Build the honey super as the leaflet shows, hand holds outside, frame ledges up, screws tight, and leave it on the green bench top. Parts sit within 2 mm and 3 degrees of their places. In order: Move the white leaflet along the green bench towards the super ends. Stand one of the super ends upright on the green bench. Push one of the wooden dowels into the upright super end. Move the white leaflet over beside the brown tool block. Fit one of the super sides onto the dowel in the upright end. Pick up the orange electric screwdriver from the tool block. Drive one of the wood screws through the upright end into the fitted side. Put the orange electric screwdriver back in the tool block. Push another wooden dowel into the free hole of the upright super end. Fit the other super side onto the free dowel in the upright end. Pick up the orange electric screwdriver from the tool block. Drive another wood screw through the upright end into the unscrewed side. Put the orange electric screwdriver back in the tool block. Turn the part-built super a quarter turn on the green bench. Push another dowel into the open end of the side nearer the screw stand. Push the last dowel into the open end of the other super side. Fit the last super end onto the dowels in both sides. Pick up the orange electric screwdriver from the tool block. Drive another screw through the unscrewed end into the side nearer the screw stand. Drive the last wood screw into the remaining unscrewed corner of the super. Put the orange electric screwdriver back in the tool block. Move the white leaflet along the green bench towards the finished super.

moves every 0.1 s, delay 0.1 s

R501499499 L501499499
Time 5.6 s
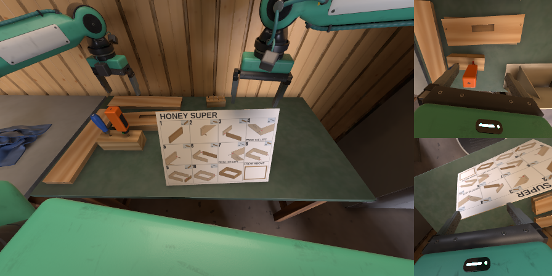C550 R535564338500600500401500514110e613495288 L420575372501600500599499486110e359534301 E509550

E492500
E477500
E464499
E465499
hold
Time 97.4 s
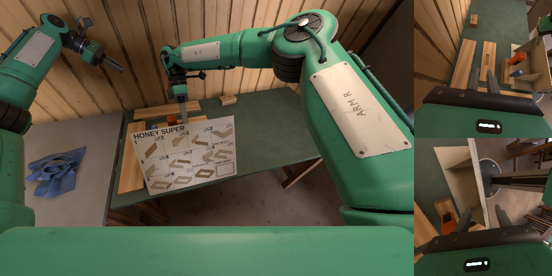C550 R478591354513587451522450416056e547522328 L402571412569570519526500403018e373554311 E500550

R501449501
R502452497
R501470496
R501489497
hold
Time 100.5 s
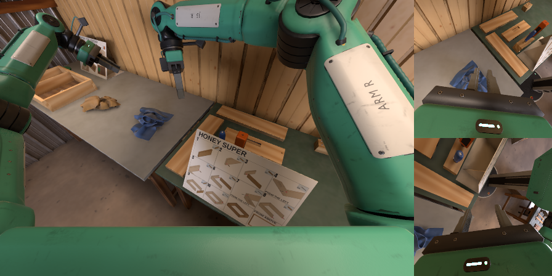C550 R478570355513587451522450416056e546514325 L401570412568571519526500403018e373554311 E500550

B515481559
B513484552
B511487544
B509489535
B506491526
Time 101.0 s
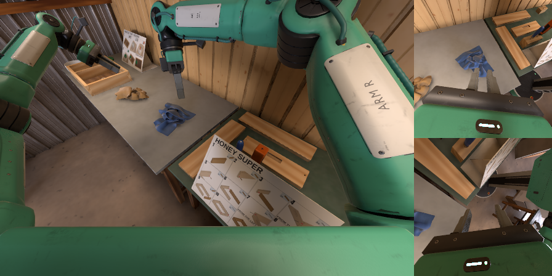C550 R478570355513587451522450416056e546514325 L401570412568571519526500403018e373554311 E500550

B504495516
hold
hold
hold
hold
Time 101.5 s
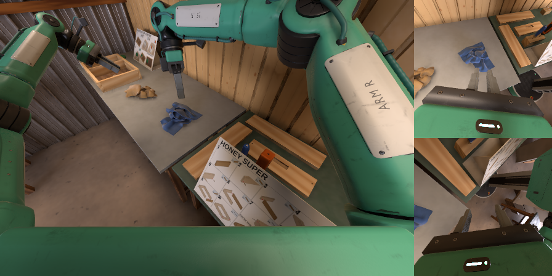C550 R478570355513587451522450416056e546514325 L401570412568571519526500403018e373554311 E500550

hold
R519508502501493504505
R537516506502487508511
R547519509502484510500
R547519509503483510505
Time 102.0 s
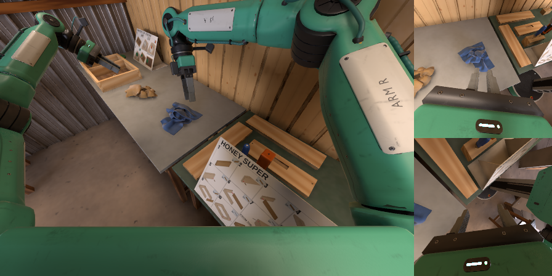C550 R488575357512588454535453419067e554514326 L401571412568571519526500403018e374554311 E500550

R544518508503483509500
R543518508503483509506
R544518508503483509500
R545518508503483508505
R547517508503483508500
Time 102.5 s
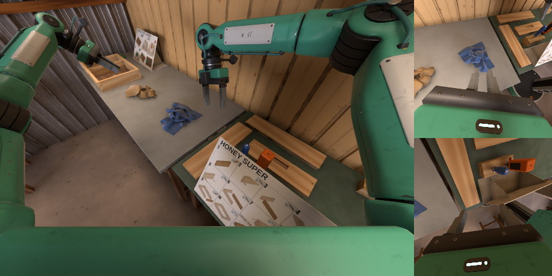C550 R510585362510592462566466433083e577518327 L401570412568571519526500403018e373554311 E500550

R545517508503483508505
R545517508503483507500e534511494
R545518509504482507506e532511493
R545517509504482507500
R545518508503483506505
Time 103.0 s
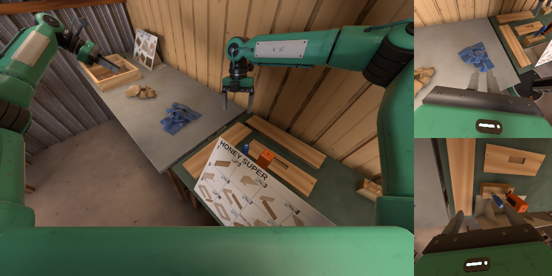C550 R533595367507595470588480457094e598523324 L401571412568571519526500403018e373554311 E500550

R546518508503483506500
R546518508504482506505
R545517508504482505500
R544518508504482505506
R543518509504482505500e523511487
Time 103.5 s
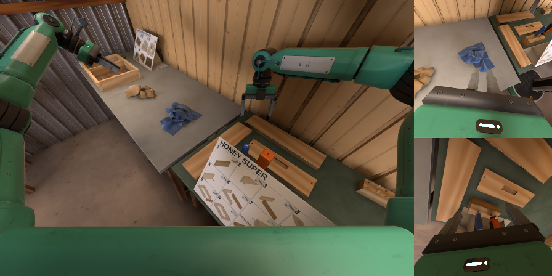C550 R559606373505598479599493490110e618533316 L401570412568571519526500403018e373554311 E500550

R545519509504482505500
R544519508504482504500
R544520508504481504500
R543520508505481503500
R543521508505482503500
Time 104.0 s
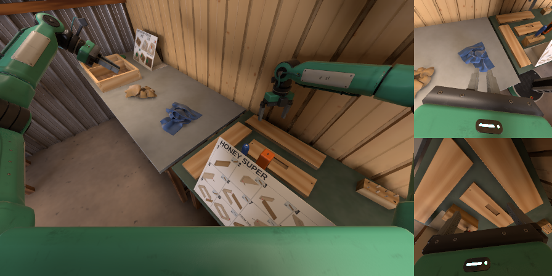C550 R580615377503599486598500521110e628538309 L401570412568571519526500403018e373554311 E500550

R543521508504482503500
R542522508504482503500
R541524508505481502500
R539526507505481502500e508513493
R536529507505482502500
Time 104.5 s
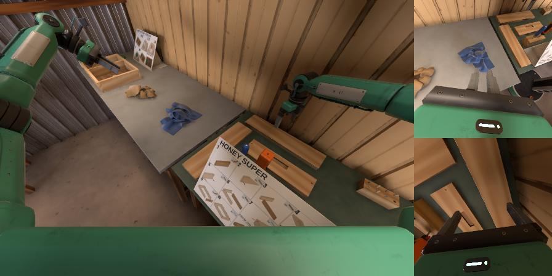C550 R602628382501600495585502552110e636546302 L401570412568571519526500403018e373554311 E500550

R532532506505484501500
R521536503503490500500
R508535501501496500500
R501526500
R500514500
